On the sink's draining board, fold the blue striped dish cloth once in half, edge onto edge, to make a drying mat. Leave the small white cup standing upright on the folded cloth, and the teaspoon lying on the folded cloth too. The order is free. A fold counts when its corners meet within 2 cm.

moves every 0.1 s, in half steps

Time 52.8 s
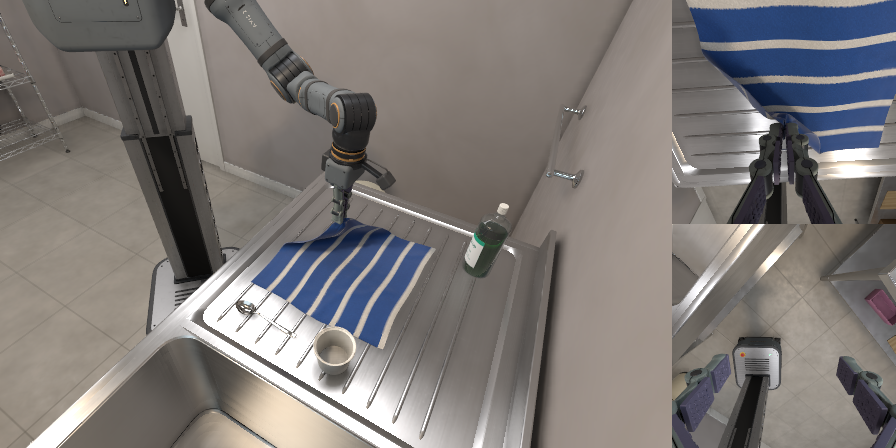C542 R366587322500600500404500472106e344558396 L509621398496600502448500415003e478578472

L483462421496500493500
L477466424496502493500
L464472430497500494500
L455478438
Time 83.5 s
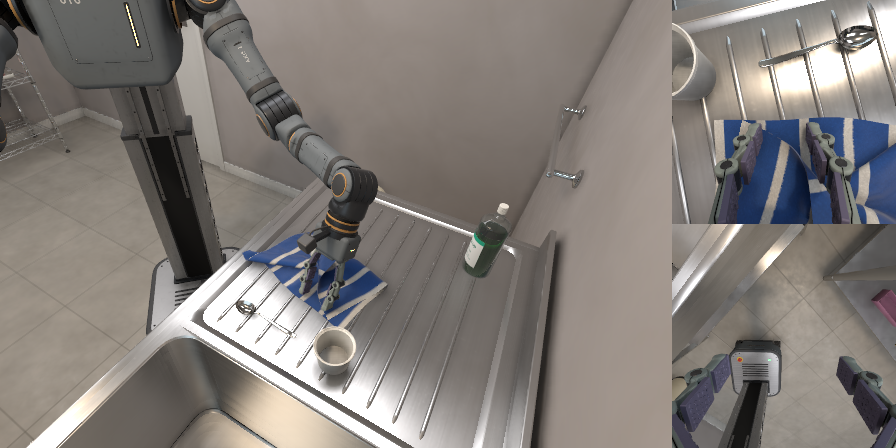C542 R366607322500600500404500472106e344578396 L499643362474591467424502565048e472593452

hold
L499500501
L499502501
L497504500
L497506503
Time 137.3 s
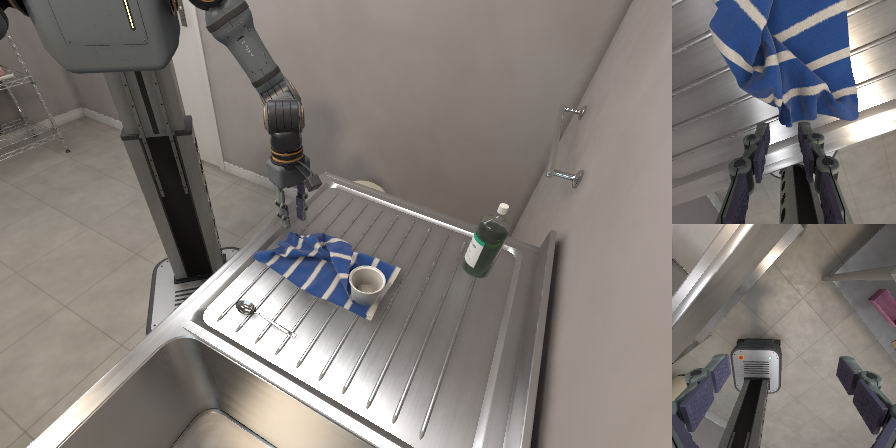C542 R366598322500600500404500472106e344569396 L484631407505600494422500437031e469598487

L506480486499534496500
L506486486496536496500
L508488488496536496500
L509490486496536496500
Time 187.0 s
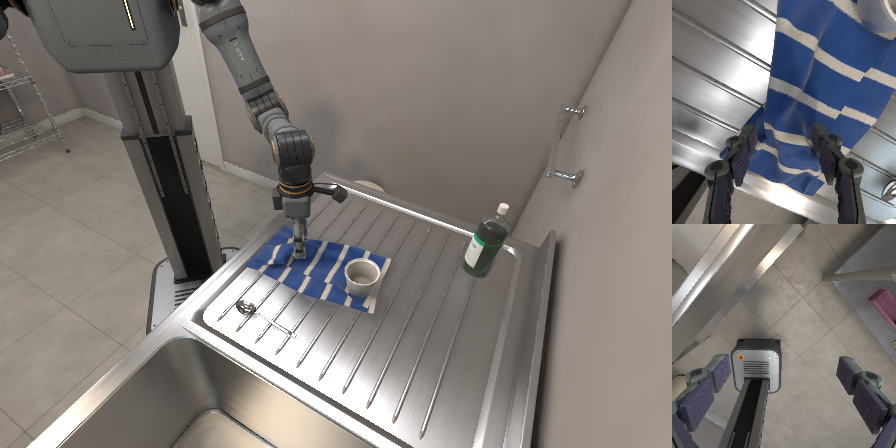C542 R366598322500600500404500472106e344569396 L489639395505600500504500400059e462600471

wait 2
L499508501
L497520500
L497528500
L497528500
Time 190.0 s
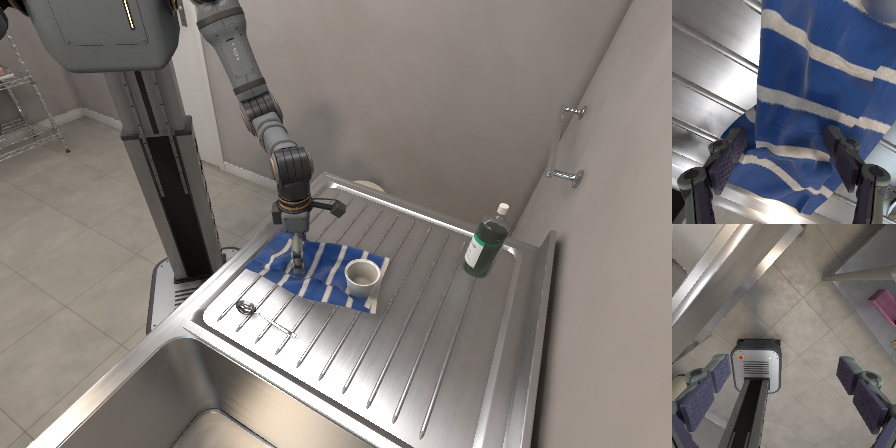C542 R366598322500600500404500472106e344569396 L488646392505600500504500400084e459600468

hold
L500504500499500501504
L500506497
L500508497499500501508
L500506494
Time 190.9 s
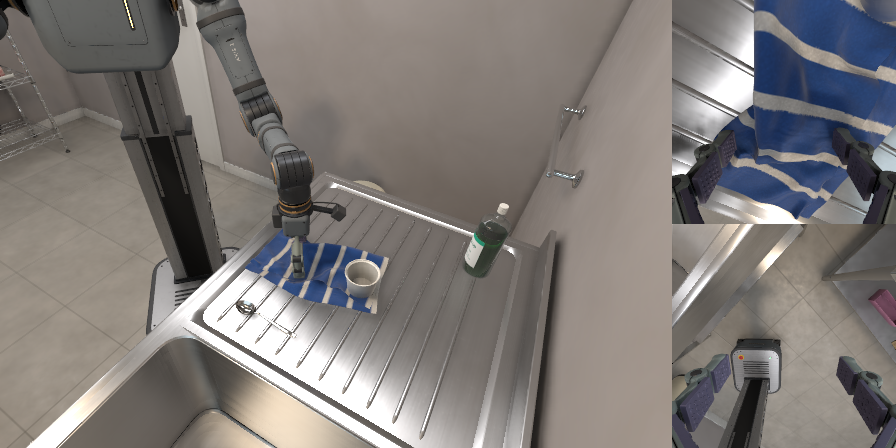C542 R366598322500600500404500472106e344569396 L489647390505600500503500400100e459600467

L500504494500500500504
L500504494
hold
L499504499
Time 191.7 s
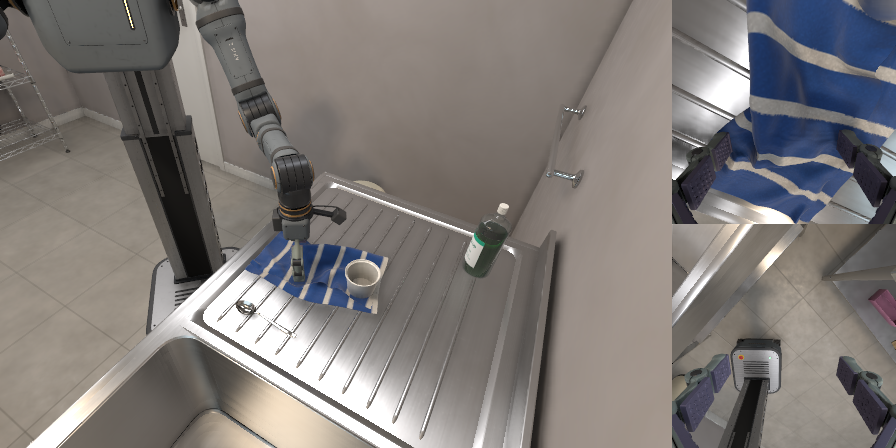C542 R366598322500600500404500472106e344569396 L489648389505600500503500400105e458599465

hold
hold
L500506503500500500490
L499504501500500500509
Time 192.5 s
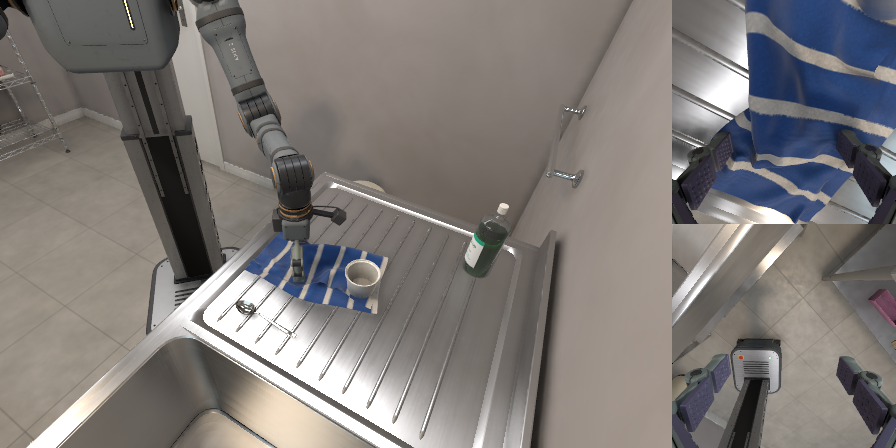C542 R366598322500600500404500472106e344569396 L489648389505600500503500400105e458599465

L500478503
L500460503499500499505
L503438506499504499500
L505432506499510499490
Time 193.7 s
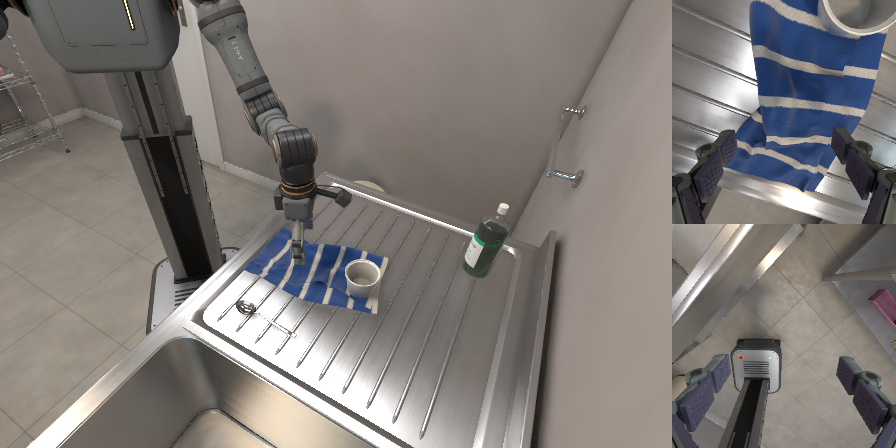C542 R366598322500600500404500472106e344569396 L491635389507600499491500400097e462598465

L531472480493518477500
L541466474492524470500
L546464470491526466500
L547464469489526464500
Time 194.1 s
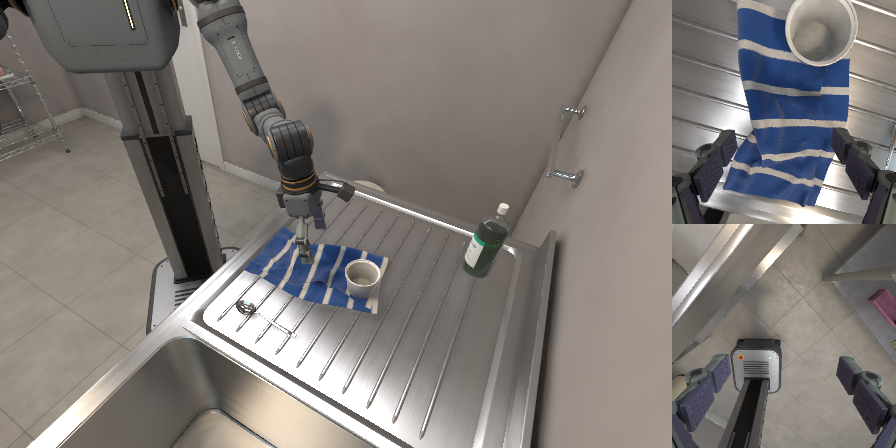C542 R366598322500600500404500472106e344569396 L498630385522597493479498402097e461598464

L547468469491526466500
L546472470489526467500
L543478473490524468500
L541482474490524468500
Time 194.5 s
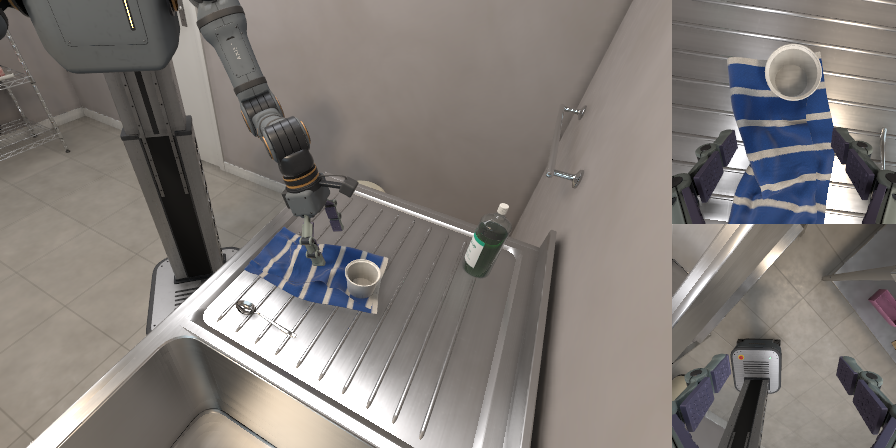C542 R366598322500600500404500472106e344569396 L505626380537592484465497406097e460598464

L538486474492522470500
L537486475490522471500
L532488479491518475500
L526490484493514480500
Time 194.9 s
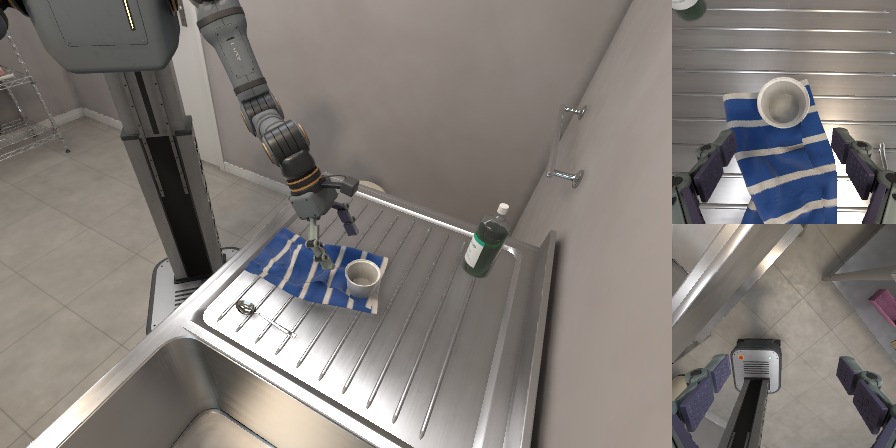C542 R366598322500600500404500472106e344569396 L511625376547584475454499411097e460598465

L516494491496510487500
hold
L500496500499502496500
L499496501
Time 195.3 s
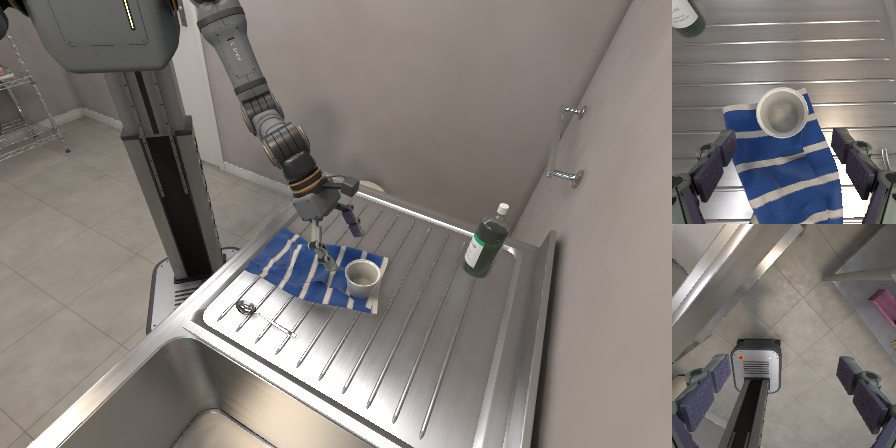C542 R366598322500600500404500472106e344569396 L512624375550582473452500412097e460599466

hold
hold
L509514498499500501497
L517532492499500501495
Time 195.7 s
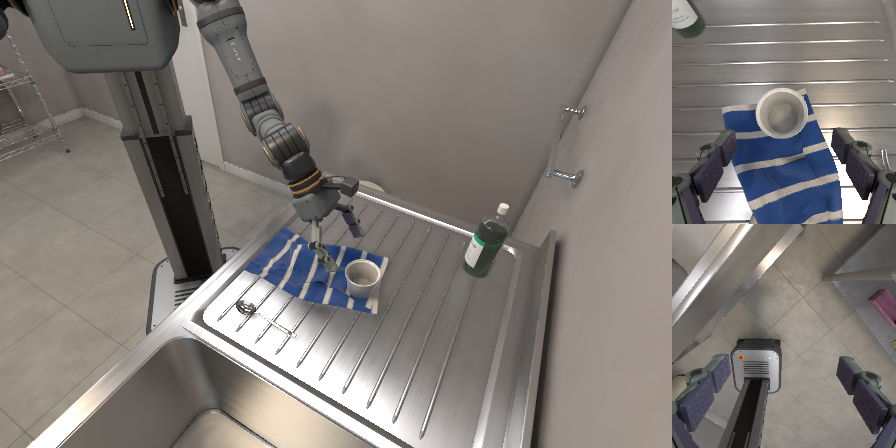C542 R366598322500600500404500472106e344569396 L512625375551582472452500412097e460599466

L528548489
L532554488500500500496
L532552488
L528546489
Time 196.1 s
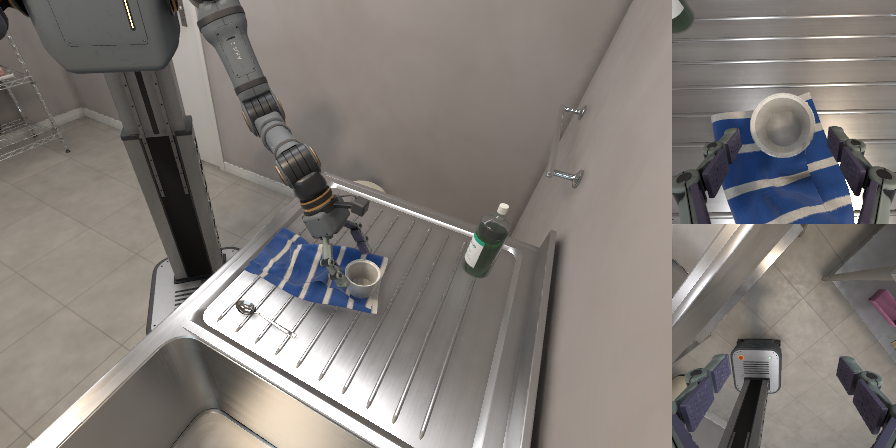C542 R366598322500600500404500472106e344569396 L518634372550582473452500412090e461598464

L523536490
L517530492
L510518496
L504508499499500501497
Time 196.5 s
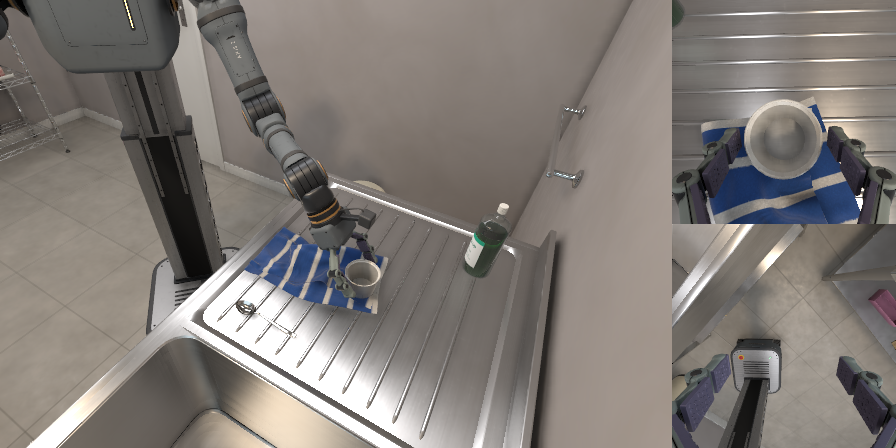C542 R366598322500600500404500472106e344569396 L521639371550582473452500412090e461597462

hold
L499498501500500500477
hold
hold
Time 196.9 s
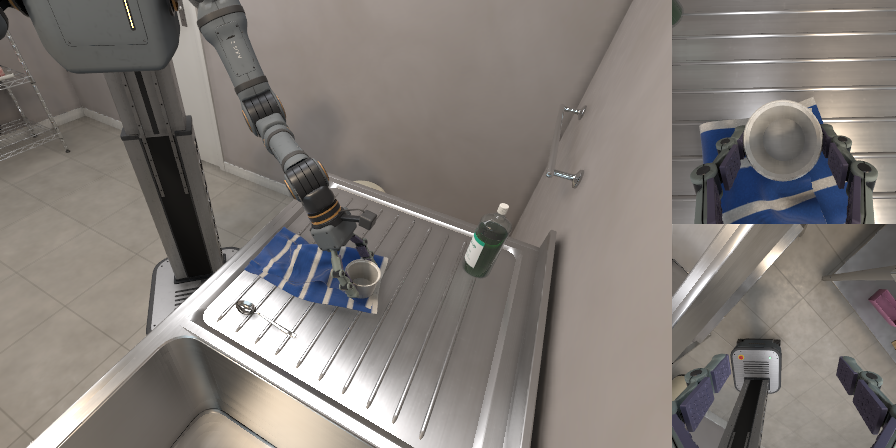C542 R366598322500600500404500472106e344569396 L521639371550582472452500412069e461597462

hold
L499498501499500499497
hold
hold
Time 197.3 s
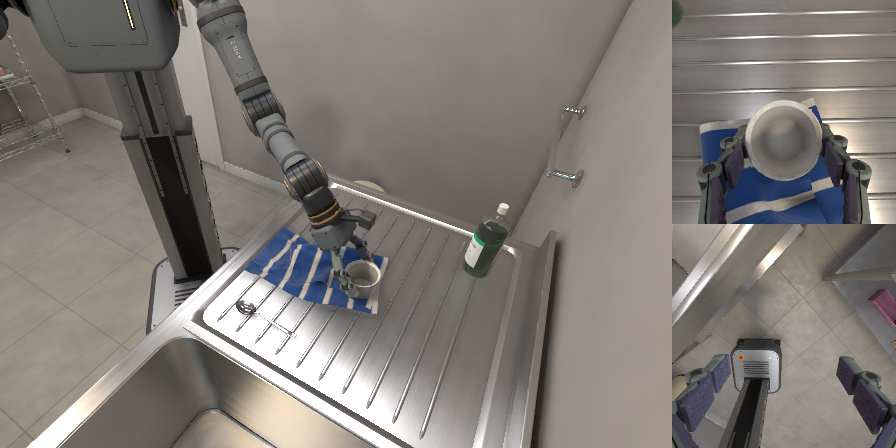C542 R366598322500600500404500472106e344569396 L521639370550582472452500412068e461597462

hold
hold
L501498499500502500500
L505500493500506500500
L509498486500508500500
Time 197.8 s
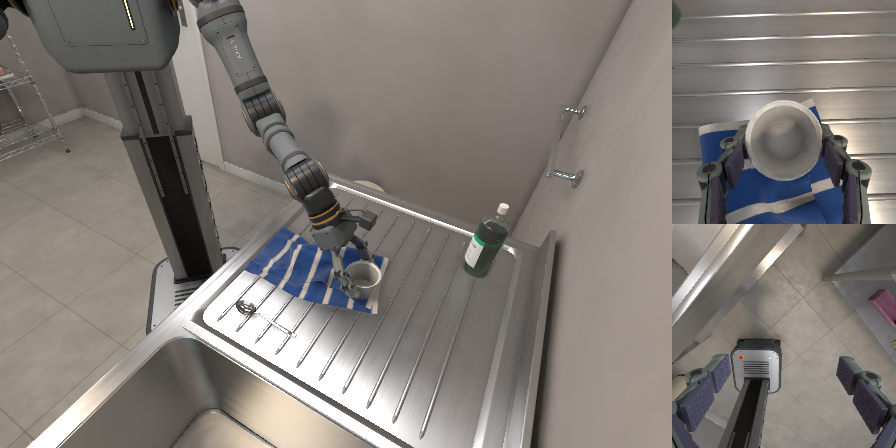C542 R366598322500600500404500472106e344569396 L521639370550582471450500413067e461596462

L511500482500510500500
L513500478500510500500
L513500478500512500500
L513500478500512500500
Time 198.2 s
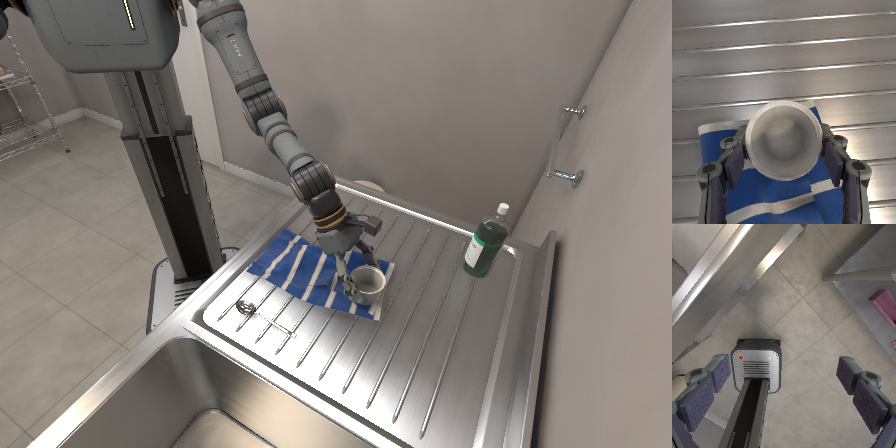C542 R366598322500600500404500472106e344569396 L523639366548582469446500416068e463595459

L513500478500512500500
L513500478500512500500
L513500478499512501500
L511500479500512500500
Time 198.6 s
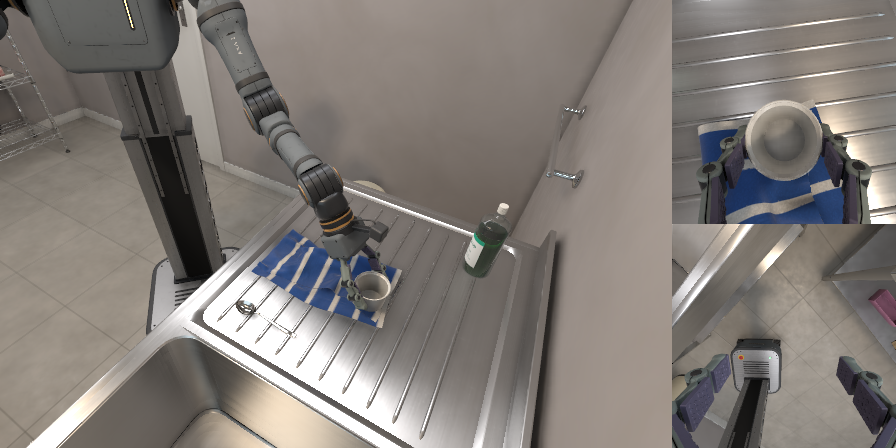C542 R366598322500600500404500472106e344569396 L526639363546582466440500420068e464592456

L512500481500510500500
L512500481500510500500
L511500482500510500500
L509498486
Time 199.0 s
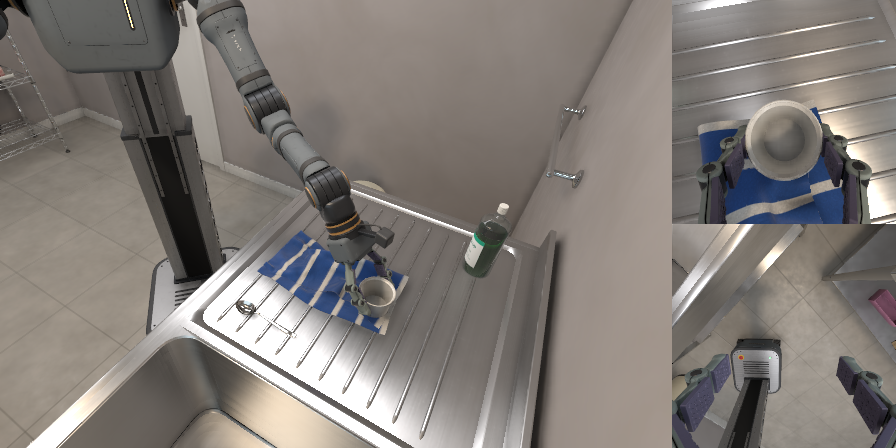C542 R366598322500600500404500472106e344569396 L528639359544582463436500423068e465590453

hold
hold
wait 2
L499498501500500500511
hold
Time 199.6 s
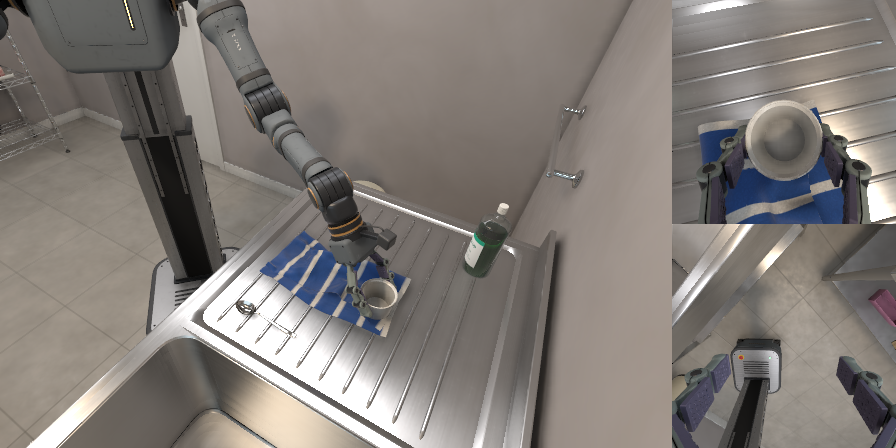C542 R366598322500600500404500472106e344569396 L528639358543582463435500424067e466589452

hold
hold
L499496501
hold
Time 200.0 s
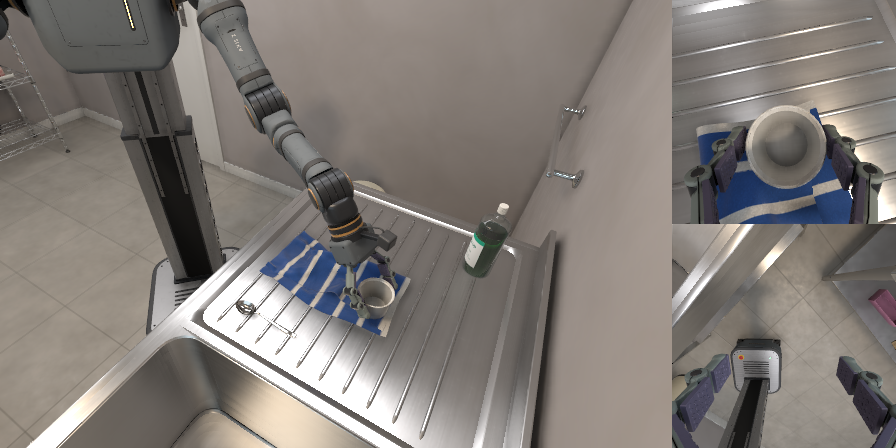C542 R366598322500600500404500472106e344569396 L528639358543582463435500424079e466589452

L499496501499502499511
hold
hold
hold
L498496504
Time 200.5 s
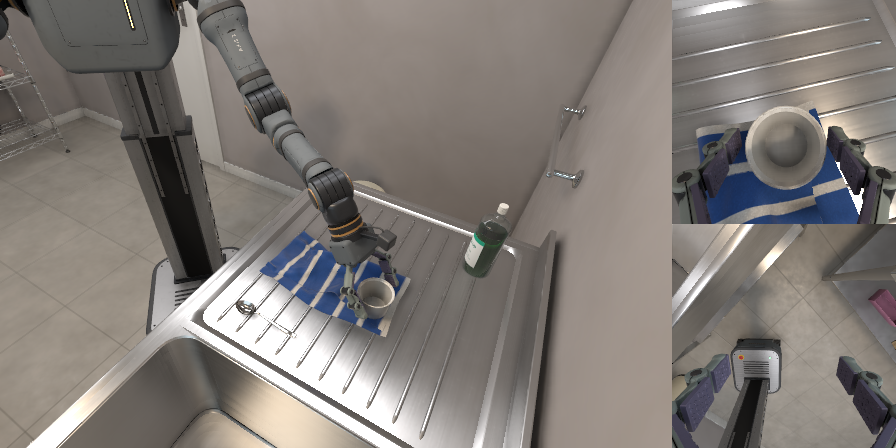C542 R366598322500600500404500472106e344569396 L528639358543582462434500425090e466589452

L497494505
L491484511
L484468515
L476448521500500500503
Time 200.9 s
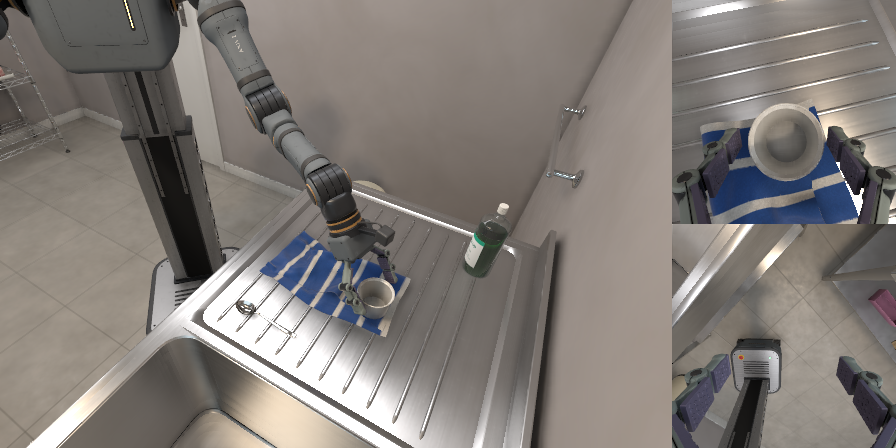C542 R366598322500600500404500472106e344569396 L527637359543582462434500425090e466590454

L469432528500498500503
L463428536501496504497
L454436544505490512500
L448458552509482519487
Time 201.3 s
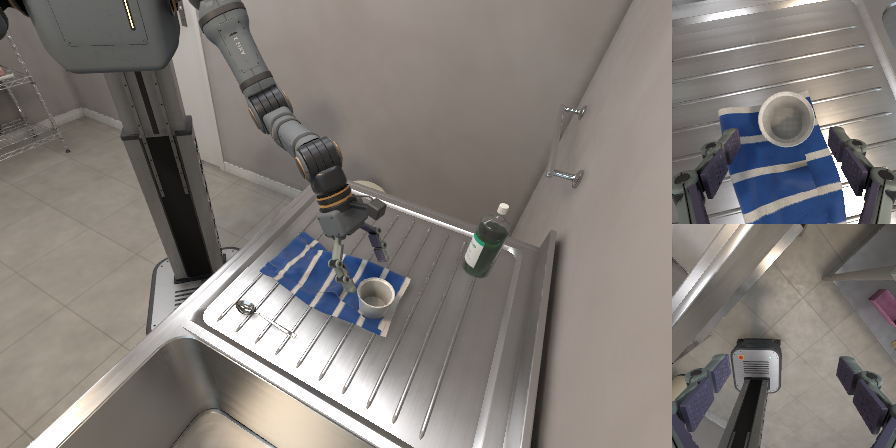C542 R366598322500600500404500472106e344569396 L521626365542583464437499423088e466593459

L446480557513474523500
L446500557514468528489
L446508557515466532500
L446514557515466532490
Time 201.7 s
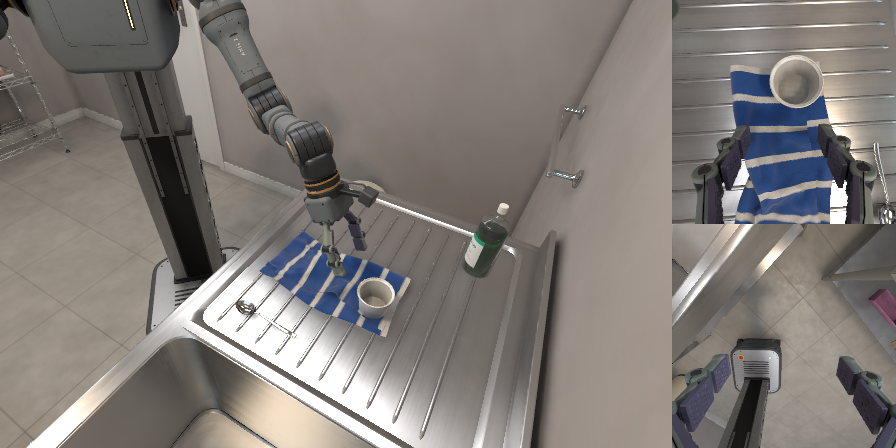C542 R366598322500600500404500472106e344569396 L513626373534591476450496413071e466594461

L447514558517466533500
L450518553517466531492
L458522546515468529500
L467528535513472526496
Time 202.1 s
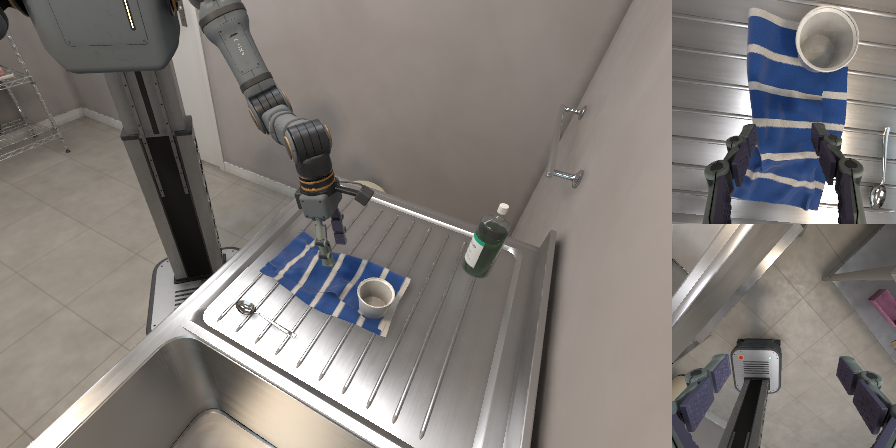C542 R366598322500600500404500472106e344569396 L506629381522597489467497406058e466594462

L478534523511476525500
L486536515510480520500
L491534508509482516500
L494526505505488512500
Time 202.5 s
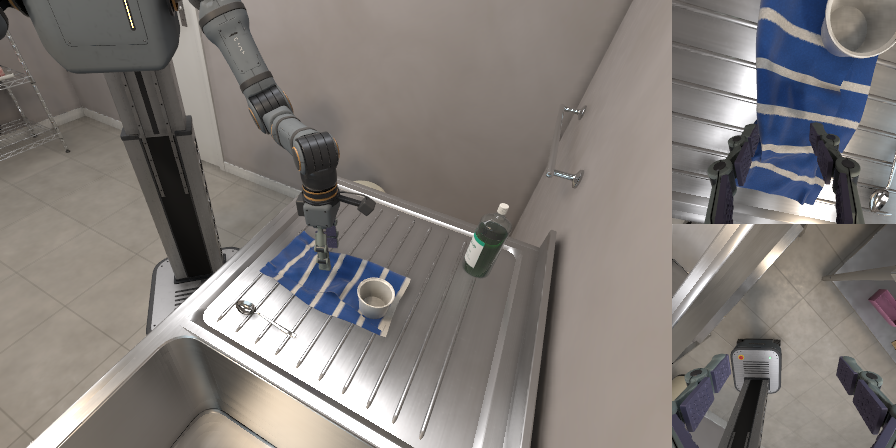C542 R366598322500600500404500472106e344569396 L504635383512599496478499402056e466593460

hold
L497506503500496503497
hold
hold
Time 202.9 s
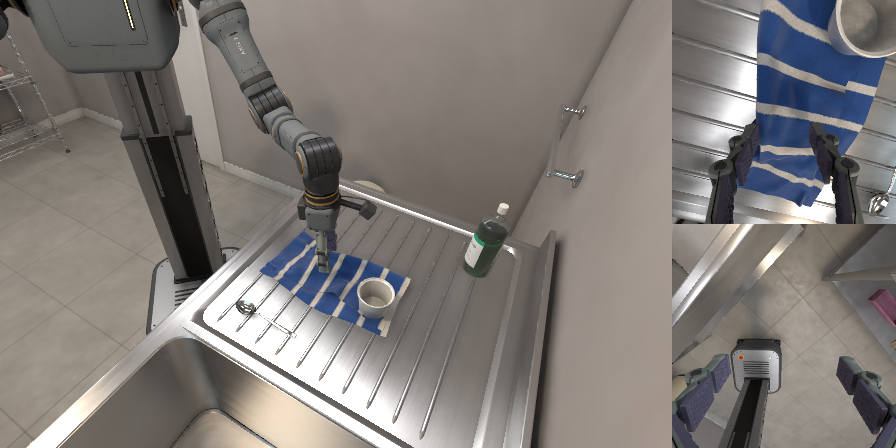C542 R366598322500600500404500472106e344569396 L504637383510599497481499402053e466593459

L499498501500500500500
hold
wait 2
L496506504501500501500
L494516505501500504500
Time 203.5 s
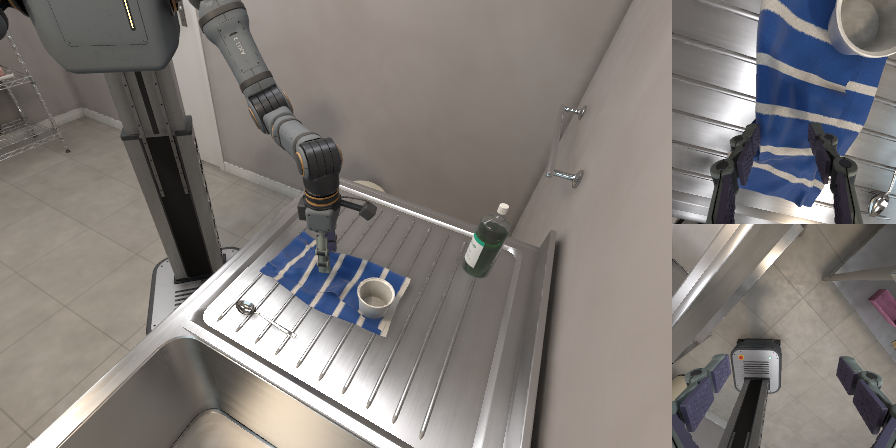C542 R366598322500600500404500472106e344569396 L504637383510599497481499402053e466593459

L493526504503500506500
L493528504503500506500
L491528502503500506500
L491524502501500504500
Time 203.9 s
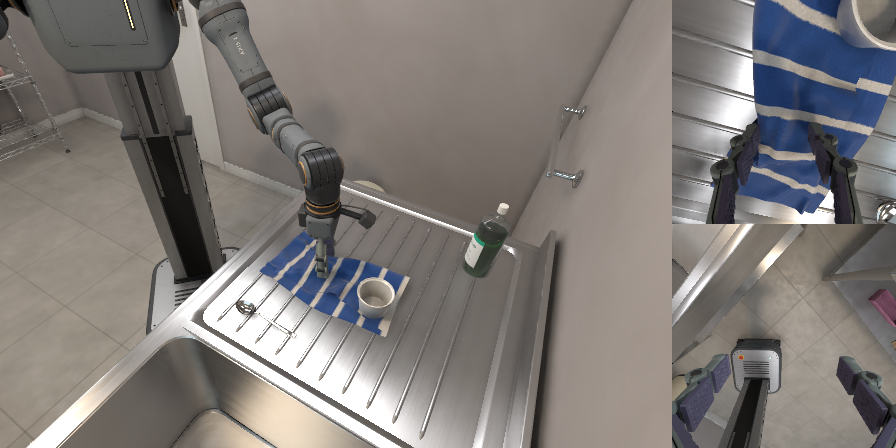C542 R366598322500600500404500472106e344569396 L503642383507600499481500402053e466593459

L493516504501500504500
L496508504500500503500
hold
hold
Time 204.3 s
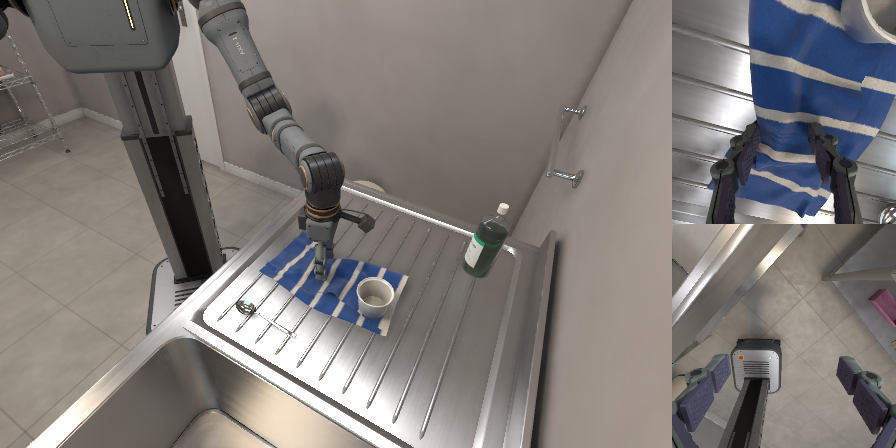C542 R366598322500600500404500472106e344569396 L502643384505600499481500402053e466593459

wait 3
L497502503
hold
L497504503
L499504501500500500505
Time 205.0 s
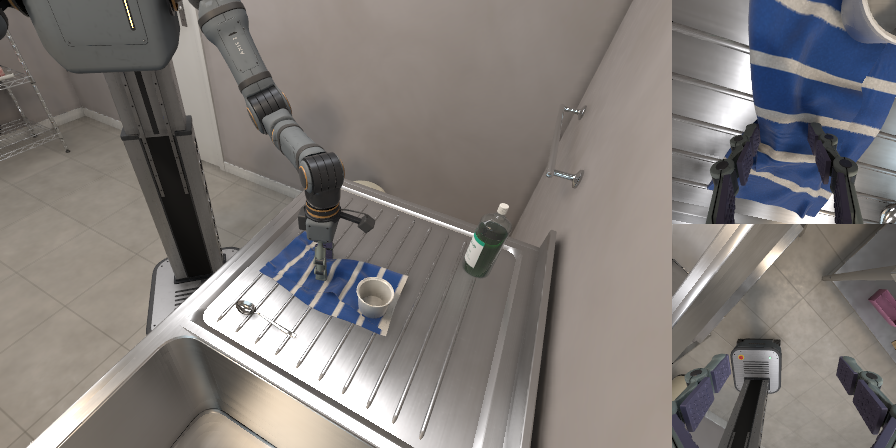C542 R366598322500600500404500472106e344569396 L502644384505600499481500402053e466593459

L500504503
L500504506500500500510
hold
L501504507500500500506
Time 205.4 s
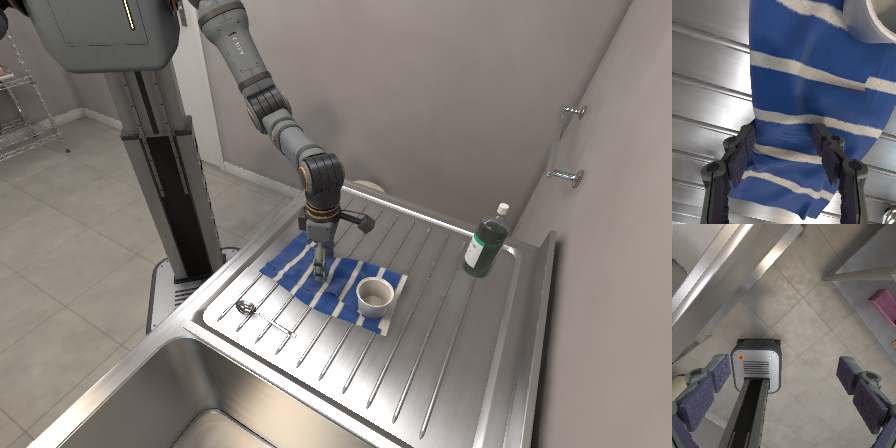C542 R366598322500600500404500472106e344569396 L502644384505600499481500402063e466593459

L501504507
L501504507500500500504
L502504509
L501504507500500500505
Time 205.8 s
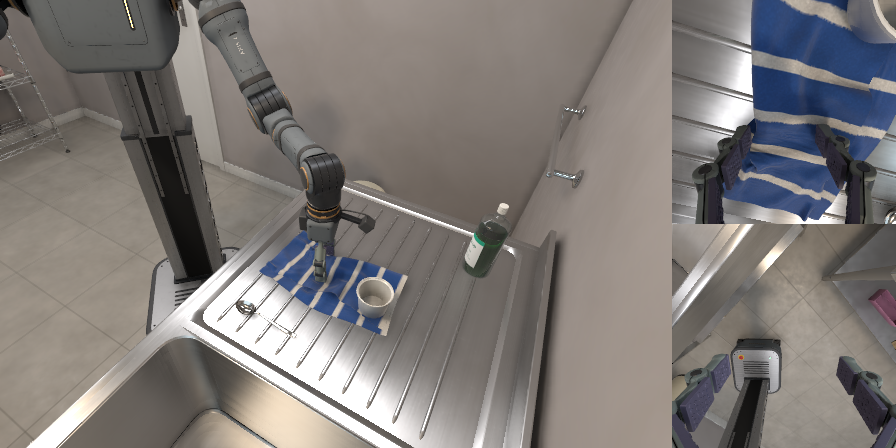C542 R366598322500600500404500472106e344569396 L503645385505600499480500402071e466593459

L502506509
L503504506500500500505
L502504509
L503504506499500499504
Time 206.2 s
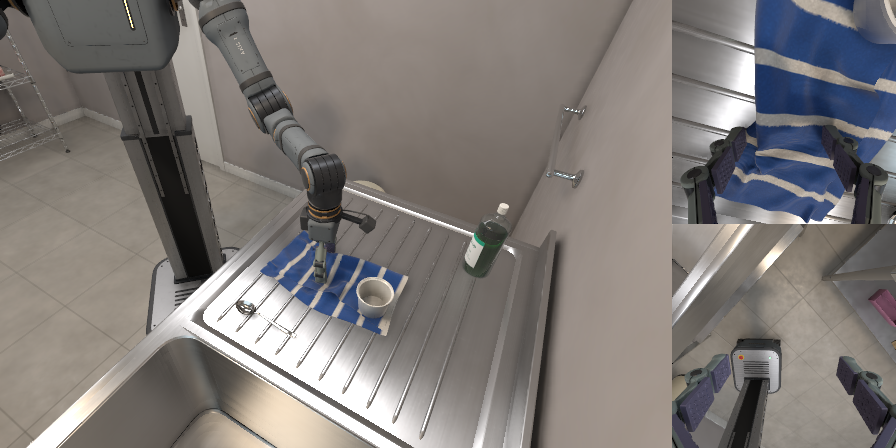C542 R366598322500600500404500472106e344569396 L503645385505600499480500402081e466593460

L501504507
L503504506500500500505
L501504507500500500500
L501504507
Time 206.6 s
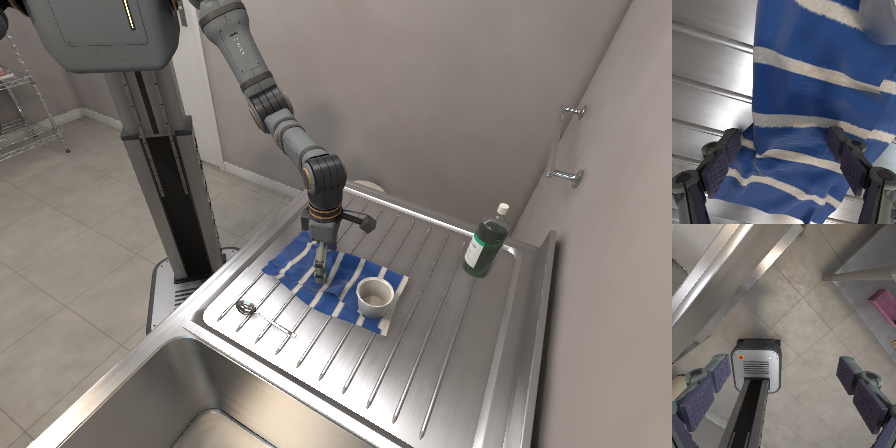C542 R366598322500600500404500472106e344569396 L503646386505600499480500402091e466593461

L500502506
hold
hold
hold
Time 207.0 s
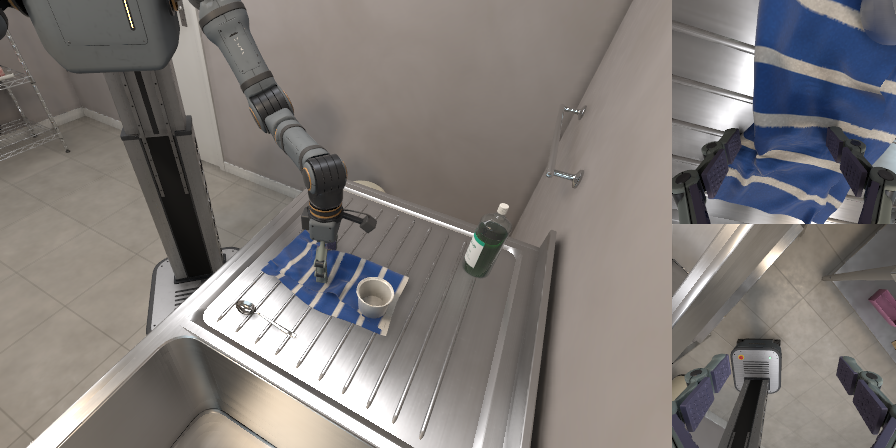C542 R366598322500600500404500472106e344569396 L504646386505600499480500402091e466593461

L500504503
L500504503500500500503
L500506503
L500508503500500500507
hold
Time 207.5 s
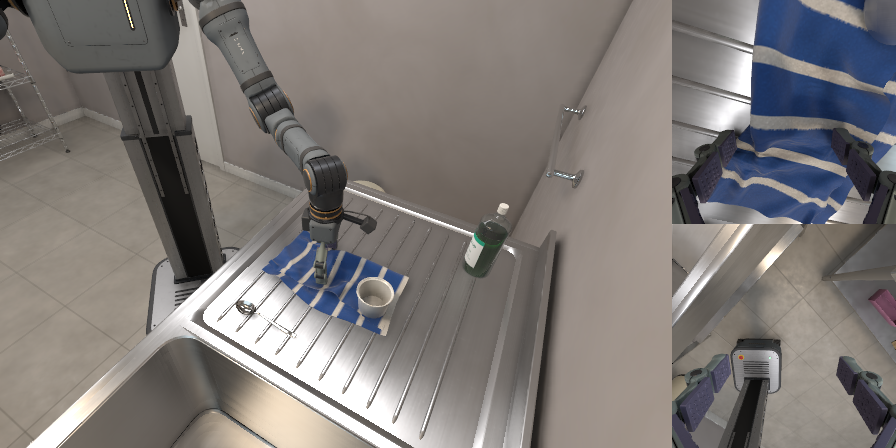C542 R366598322500600500404500472106e344569396 L504647386505600499480500402098e466593461

L499504501500500500504
L497504503
L497504503499500499503
L497504503
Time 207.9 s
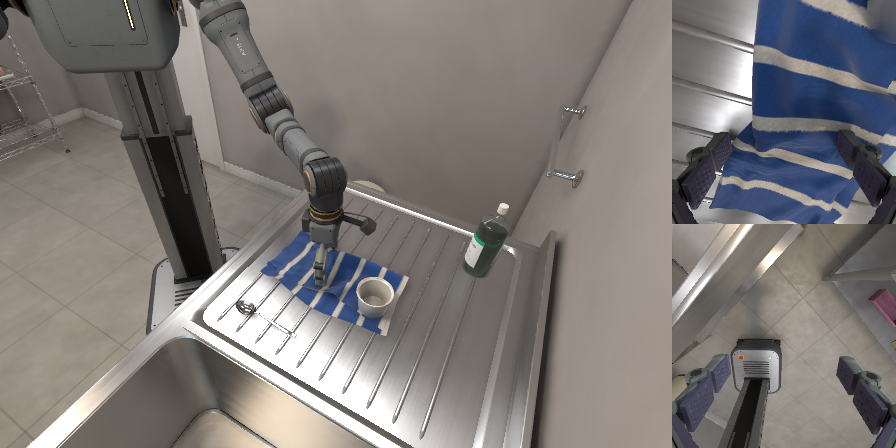C542 R366598322500600500404500472106e344569396 L504648387505600499480500402105e466594461

L499504501
L499504501500500500500
hold
L499504501
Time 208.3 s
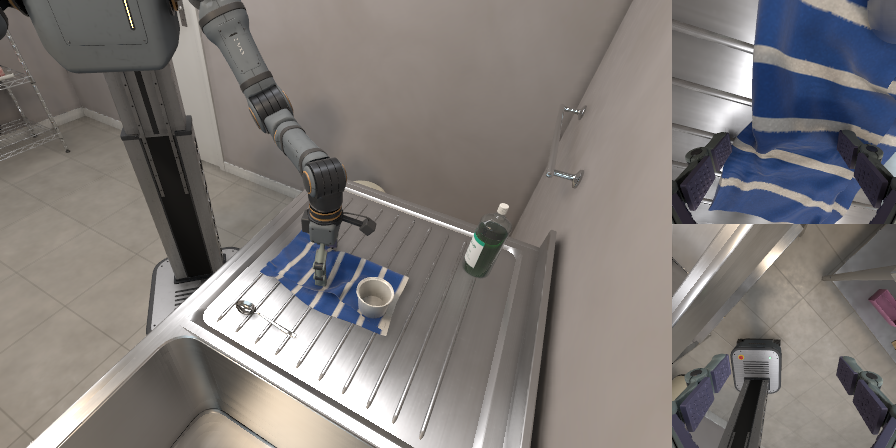C542 R366598322500600500404500472106e344569396 L504648386505600499480500402106e466594461

hold
hold
L499480501
L496462504500500500497
